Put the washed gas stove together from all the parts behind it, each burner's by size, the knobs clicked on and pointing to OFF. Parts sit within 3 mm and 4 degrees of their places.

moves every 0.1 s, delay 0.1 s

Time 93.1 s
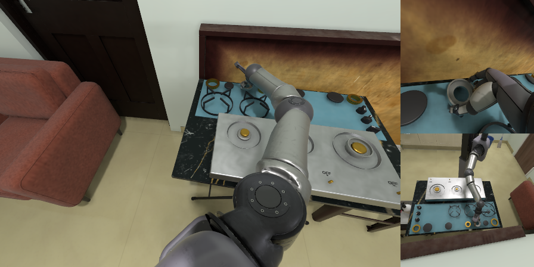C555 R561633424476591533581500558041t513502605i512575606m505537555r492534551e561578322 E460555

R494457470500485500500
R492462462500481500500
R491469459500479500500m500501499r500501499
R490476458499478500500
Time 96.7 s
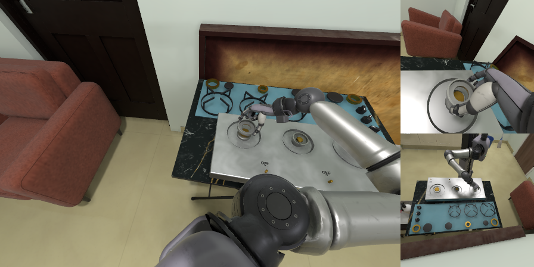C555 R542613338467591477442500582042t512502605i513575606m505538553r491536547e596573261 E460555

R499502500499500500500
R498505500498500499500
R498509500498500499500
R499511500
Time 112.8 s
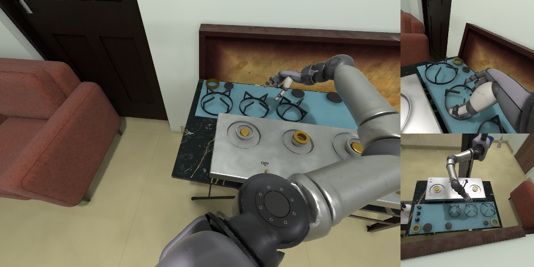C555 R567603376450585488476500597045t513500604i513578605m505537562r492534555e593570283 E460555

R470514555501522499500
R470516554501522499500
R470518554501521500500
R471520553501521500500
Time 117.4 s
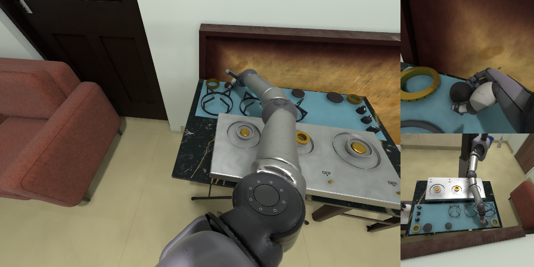C555 R539639429454586523545500589032t513508604i512568605m505537561r492534555e554582325 E460555

Rt501523496i502479496m500500497
R499498499r500500498
R499492499m500500497r500500498
R500484498r500500498
R501472496500499500500
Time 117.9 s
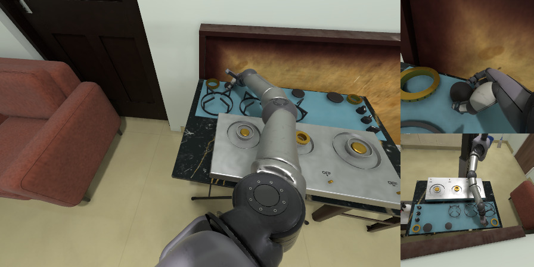C555 R539638429454586523545500589030t512509604i512568605m505537557r492534552e554582325 E460555

R504462492500498500500t501521497m500500498r500500498
R509456482500494500500
R515455471500489500500
R521460459500485500500t501522496m500501498r500501498
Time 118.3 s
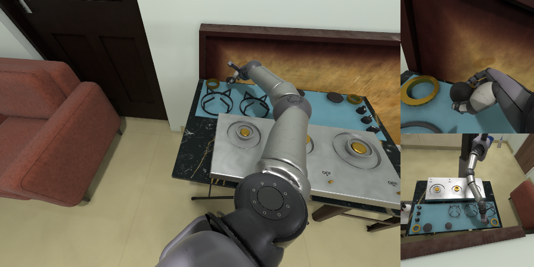C555 R540627426453586522543500591030t512509605i512568605m505537555r492534549e562576321 E460555

R524466452500483500500
R526473448500481500500
R527478446500480500500e535488457
R528483446500479501500r500501499e530489457
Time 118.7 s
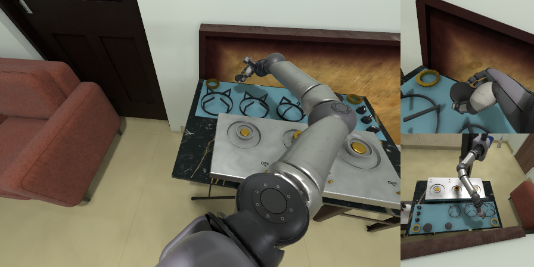C555 R549614411451586513524500597031t512509604i512568605m505538553r492535548e578571308 E460555

R529486445500479501500
R529489445500479500500
R528490444500479500500
R528493444500478500500
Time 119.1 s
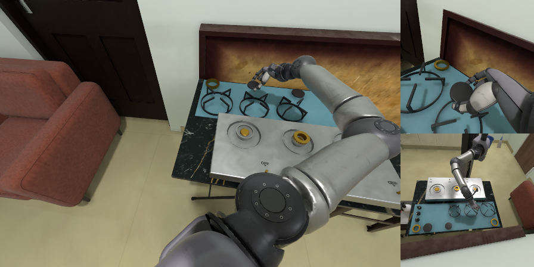C555 R559609391449586500499500600031t512510604i512568605m505538553r492536547e588568293 E460555

R528495444500478501500
R529496445499479501500
R528497444499479500500
R528498444500479500500
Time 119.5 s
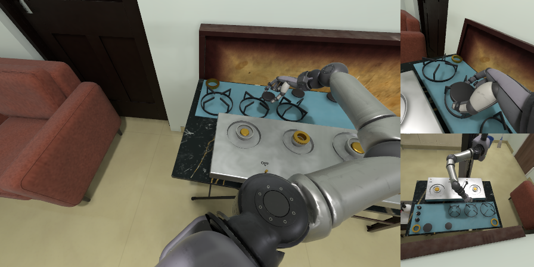C555 R570607370450586487473499596031t512510604i512568605m505538553r492536547e593570280 E460555

R528499444500478500500
R529500445500479500500
R528502446499479500500
R525502450499481500500
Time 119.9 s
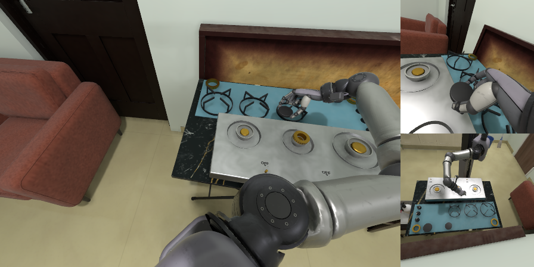C555 R580607350456586475450500586031t512510604i512568605m505538553r492536547e595572270 E460555

R522502456500483500500
R517502466500487500500
R512503476500490500500
R506502487
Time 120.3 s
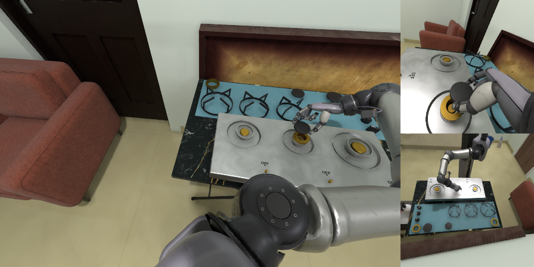C555 R589608333462586466433499574031t512510604i512568605m505538553r492536547e596572264 E460555

hold
hold
hold
hold
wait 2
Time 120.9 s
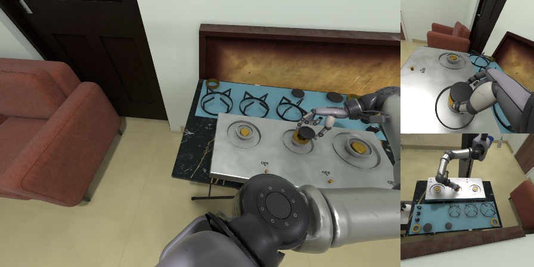C555 R591609330463586464429500571031t512510604i512568605m505538553r492536547e596572263 E460555

R498499501
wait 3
R498502500499500500500
R498505500
R498508500
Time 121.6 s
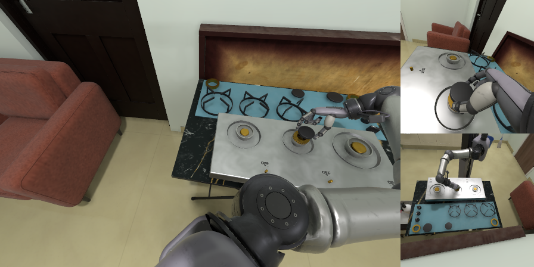C555 R591609330463586464429500571031t512510604i512568605m505538553r492536547e596572264 E460555

R498509500
R498510500
R499509500
R499507500
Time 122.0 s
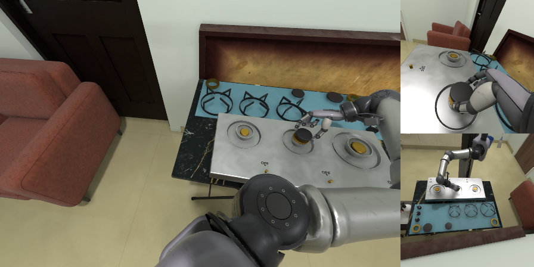C555 R590613330463585463429500571031t512510604i512568605m505538553r492536547e596573264 E460555

R499505500
hold
hold
hold
